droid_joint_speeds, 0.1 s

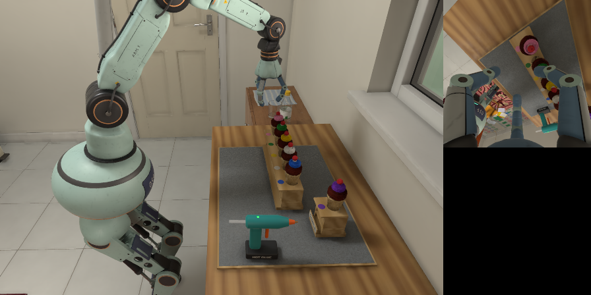R joints -20 24 87 -3 61 85, 496 175 1018, 1 0 -100, 44 -90 0, 66, tips 0 -41 146, 35 20 146, -35 20 147. Torso joints 259. Base. Camera 305 -843 1487, 1 83 -56, 100 -3 -3

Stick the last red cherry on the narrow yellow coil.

[-0.04, -0.73, 0.84, -0.01, -0.11, 0.05, 0.54, 0.000, 0.000, 0.000, 0.000, 0.000, 0.000, 0.000, 0.000, 0.000, 0.000, 0.000, 0.000, 0.00]
